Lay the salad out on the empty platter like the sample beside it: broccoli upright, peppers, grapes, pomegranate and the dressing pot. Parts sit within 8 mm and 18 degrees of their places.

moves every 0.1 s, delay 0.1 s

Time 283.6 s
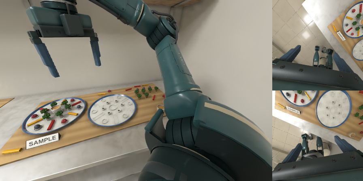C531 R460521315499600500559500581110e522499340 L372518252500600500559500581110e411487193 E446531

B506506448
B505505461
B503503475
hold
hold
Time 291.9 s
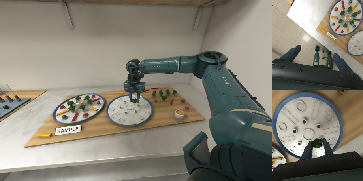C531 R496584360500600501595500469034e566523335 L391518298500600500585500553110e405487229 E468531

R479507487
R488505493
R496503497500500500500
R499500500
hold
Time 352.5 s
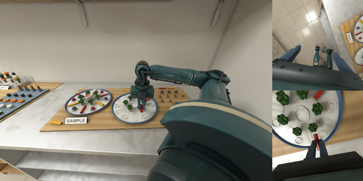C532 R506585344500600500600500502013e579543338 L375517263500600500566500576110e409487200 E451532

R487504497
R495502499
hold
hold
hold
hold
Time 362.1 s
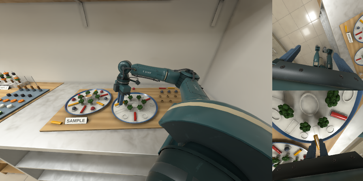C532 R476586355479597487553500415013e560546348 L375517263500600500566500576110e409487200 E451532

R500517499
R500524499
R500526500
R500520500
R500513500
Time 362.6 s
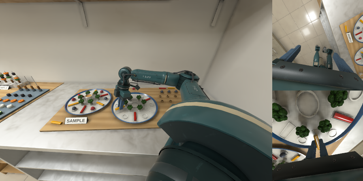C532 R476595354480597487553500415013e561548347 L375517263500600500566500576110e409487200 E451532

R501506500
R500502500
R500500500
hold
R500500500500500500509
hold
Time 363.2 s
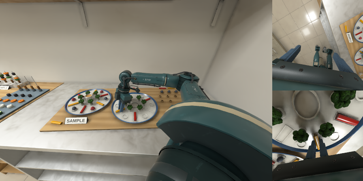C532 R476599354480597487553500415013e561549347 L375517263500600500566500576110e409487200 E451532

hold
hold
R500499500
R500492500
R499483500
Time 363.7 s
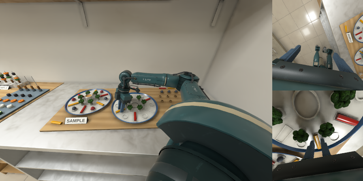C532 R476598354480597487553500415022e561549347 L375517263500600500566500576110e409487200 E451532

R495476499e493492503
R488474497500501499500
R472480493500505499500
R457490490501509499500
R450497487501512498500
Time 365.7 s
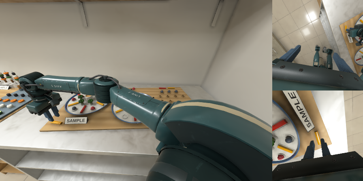C532 R393592332489599502482500402022e474543322 L375517263500600500566500576110e409487201 E451532

hold
hold
hold
R499506500
R499512500500499500500
R499517499
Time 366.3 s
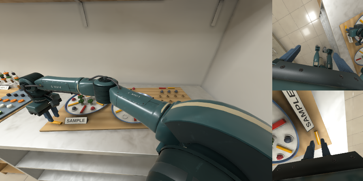C532 R392593332488599502483500402022e473544322 L375517263500600500566500576110e409487201 E451532

R500519500501499500500
R500516500
R500509500500499500500
R500504500
hold
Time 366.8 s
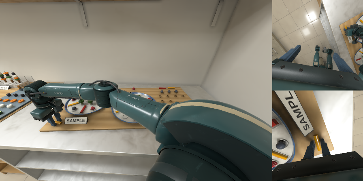C532 R392601332488599502485500401022e473548321 L375517263500600500566500576110e409487201 E451532

hold
R500502500500500500497
hold
hold
R500502500500501500497
hold
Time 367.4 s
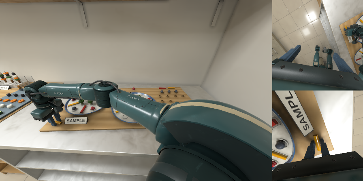C532 R392601332488599502485500401017e473548322 L375517263500600500566500576110e409487201 E451532

R500502501500500500497
hold
R500502501500500499497
hold
R500502500500500500500
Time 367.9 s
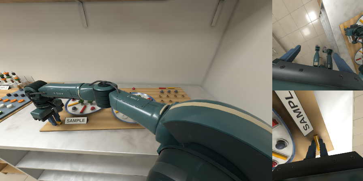C532 R392601332489599502484500401013e473548321 L375517263500600500566500576110e409487201 E451532

R500498500
R500490500
R502476501
R507464502
R516463503500502500500
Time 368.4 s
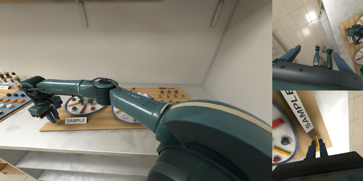C532 R393594332488599502485500401013e473545322 L375517263500600500566500576110e409487201 E451532

R529472505500503500500
R541484508500504500500
R550494509499504500500
R553499509499504499500
R553501509499504499500
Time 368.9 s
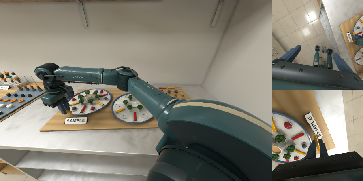C532 R413584336488599503478500402013e491540338 L375517263500600500566500576110e409487201 E451532

R553501509500504499500
R554500510500504499500
R554500510499504500500
R553501509499505500500
R553501509499505499500
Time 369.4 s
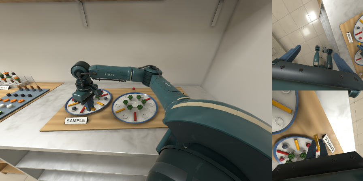C532 R442584342488599504471500404013e519542350 L375517263500600500566500576110e409487201 E451532

R553500509499504499500
R553500510500504499500
R553500510500504499500
R553500509499504499500
R553500509499504500500
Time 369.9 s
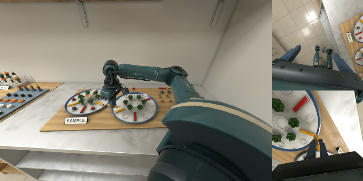C532 R471584347489599505463500407013e548543351 L375517263500600500566500576110e409487201 E451532

R553500510500504500500
R553500510500504499500
R552500509500504499500
R552500509500504500500
R550501509500503500500
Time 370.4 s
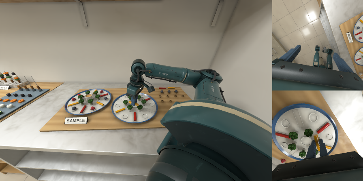C532 R500584352489599506456500410013e577543340 L375517263500600500566500576110e409487201 E451532

R546504509500502499500
R536505507
R524505504500501500500e516501483
R513504502e508502490
R505501501e503502497
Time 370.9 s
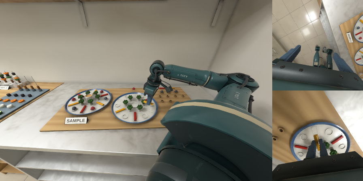C532 R520586356489599506453500412013e594542325 L375517263500600500566500576110e409487201 E451532

R501500500500500499500
R500500500
hold
hold
R500508501
R501516501
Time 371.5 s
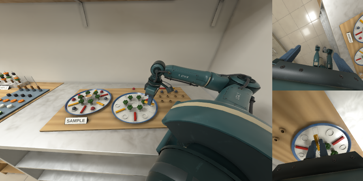C532 R521586356490599506453500412013e595542324 L375517263500600500566500576110e409487200 E451532

R501523501
R501526500
R500521499
R500513500
R500506500
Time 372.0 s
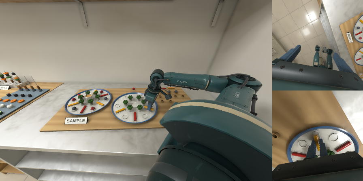C532 R521598356490599506453500412013e595542323 L375517263500600500566500576110e409487200 E451532

hold
hold
R500500500500500500522
hold
hold
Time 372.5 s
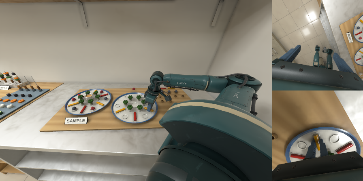C532 R521599356490599506453500412019e595542323 L375517263500600500566500576110e409487200 E451532

hold
R500498500
R500492500
R500484501
R501477503
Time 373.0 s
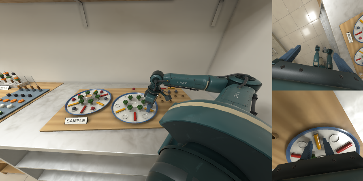C532 R521598356490599506453500412035e595542323 L375517263500600500566500576110e409487200 E451532

R504474508
R511480521500500501500
R519488535501501503500
R523495543502501504500e503503497
R525499546503501504500e501504499
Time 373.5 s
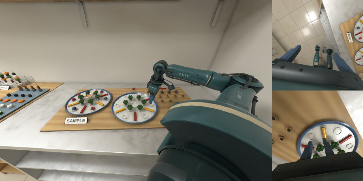C532 R526587365488599506453500412035e596542322 L375518263500600500566500576110e409487200 E451532

R525500546503502504500
R525500546503502504500
R525500547503501504500
R525500547503501504500
R525501547503501504500
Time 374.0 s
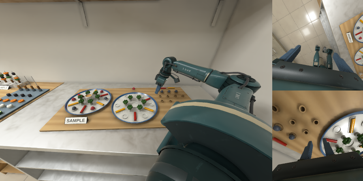C532 R539586390480597511451499413035e594542324 L375517263500600500566500576110e409487201 E451532

R525503547503501504500
R524506547503502504500
R524510545504502503500
R522514541503501503500
R519515535502501502500
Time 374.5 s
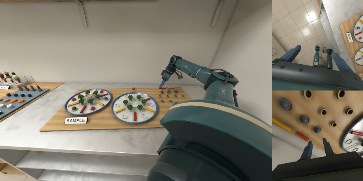C532 R553588416472595516449499414035e584543334 L375517263500600500566500576110e409487201 E451532

R513513525
R507509515
R503504507501500500500
hold
hold
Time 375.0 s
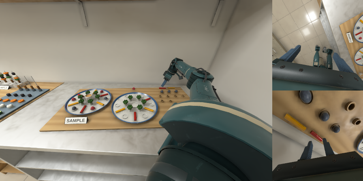C532 R559594427470594518448499415035e571545343 L375517263500600500566500576110e409487201 E451532

hold
hold
R500508500500499499500
R501515499
R500515499
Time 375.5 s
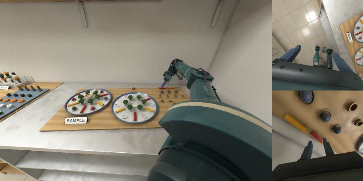C532 R559596428470594518449500414035e571545343 L375517263500600500566500576110e409487201 E451532

R500511500
R500506500
hold
R500500500
hold
R500500500500500500497
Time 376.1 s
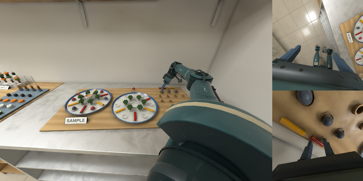C532 R559600427470594518449500414035e572546343 L375517263500600500566500576110e409487201 E451532

hold
R500500500
R500500500500500500497
hold
R500500500500500500497
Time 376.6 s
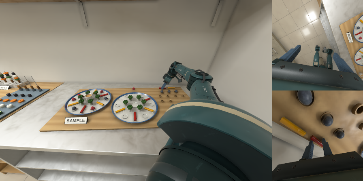C532 R559600427470594518449500414029e572546343 L375517263500600500566500576110e409487201 E451532

hold
R500500500500500500497
hold
R500500500500500500497
hold
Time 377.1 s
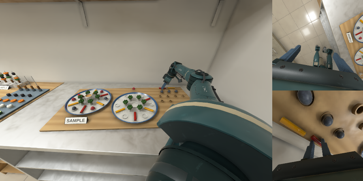C532 R559600427470594518449500414020e572546343 L375517263500600500566500576110e409487201 E451532

R500500500500500500497
hold
R500501500500500500497
hold
R500500500500500500497
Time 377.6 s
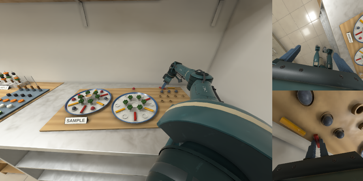C532 R559600427470594518449500414014e572546343 L375517263500600500566500576110e409487201 E451532

R500500500
hold
R500499500
R500492500
R499482500
R494470498
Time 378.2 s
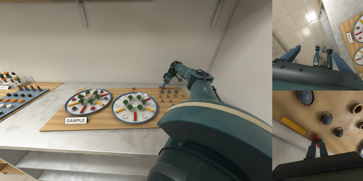C532 R559598427470594518449500414013e572546342 L375517263500600500566500576110e409487201 E451532

R487463494500499500500
R477469487
R466481481500499500500
R459492477
R454498475
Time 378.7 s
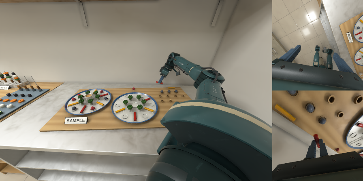C532 R547583421470594518450501414013e578543339 L375517263500600500566500576110e409487201 E451532

R453501474500499501500
R453501473
R452501473499499501500
R452500474
R453500474499499500500
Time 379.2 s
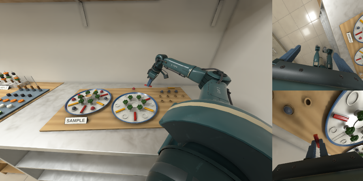C532 R521583406470594518451501413013e582543336 L375517263500600500566500576110e409487201 E451532

R453500474500498500500
R453500474e487499509
R453501474e484497510 Le499498498
R453501474e481498512
R454501475500499501500e478500512
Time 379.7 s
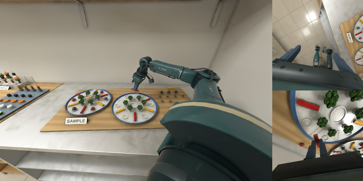C532 R496584392470594518452501412013e575543341 L375518263500600500566500576110e409487200 E451532

R458504476e478499512 Le500501500
R463505479
R473504485
R484504491
R492503495
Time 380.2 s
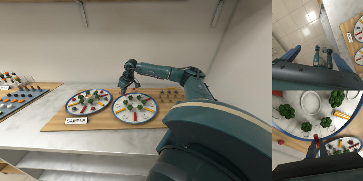C532 R476586381469593517453501412013e564543346 L375518263500600500566500576110e409487200 E451532

hold
hold
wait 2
R501507501
R501516500
R501523500500499500500
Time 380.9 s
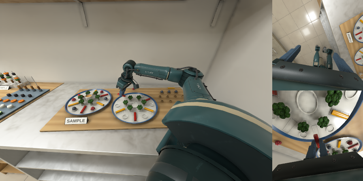C532 R475587380469593517453500412013e563543347 L375518263500600500566500576110e409487200 E451532

R501525500
R500520500
R500513500
R500506500
hold
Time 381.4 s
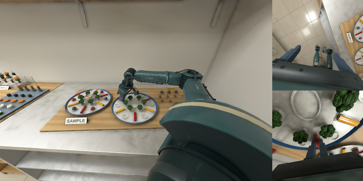C532 R475598380469593517454500411013e563546347 L375518263500600500566500576110e409487200 E451532

hold
R500500500500500500522
hold
hold
R500500500
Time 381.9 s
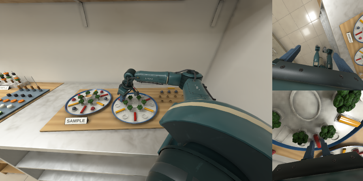C532 R475598380468593517454500411027e563546346 L375518263500600500566500576110e409487200 E451532

hold
hold
R500496500
R500487500
R502479502
R507474504500500499500
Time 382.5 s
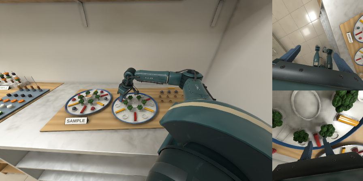C532 R475596380468593517454500411035e563545346 L375518263500600500566500576110e409487200 E451532

R519476509499497497500
R534485515497493495500
R545494520496489493500
R550498522496487491500
R552500522496485490500
